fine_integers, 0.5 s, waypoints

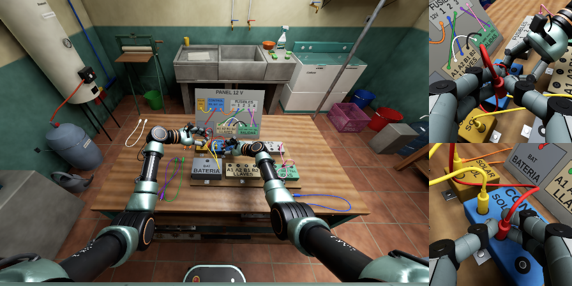R 703 -53 81, 57 64 -52, 80 -57 18, 3, tips 0 -9 144, 12 9 146, -12 13 147. L 658 41 207, 45 -77 -45, -89 -40 -21, 4, tips 0 11 145, 12 -8 146, -12 -12 147. Base. Head 0 48. Camera 130 0 746, 67 0 -74, 0 -100 0
70280,-5317,8098,-21600,-12587,-13424,328,0,-941,14429,1152,879,14574,-1151,1314,14702,65798,4126,20684,18991,-14174,13487,392,0,1106,14456,1152,-796,14569,-1151,-1195,14677,0,0,0,5,8364

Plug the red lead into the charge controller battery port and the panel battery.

70346,-5267,7933,-21598,-12591,-13457,0,0,-543,14128,1151,686,14378,-1152,712,14399,66051,4074,20053,18912,-14230,13434,0,0,-457,13668,1151,363,14068,-1151,219,14070,1,3,-2,2,8367
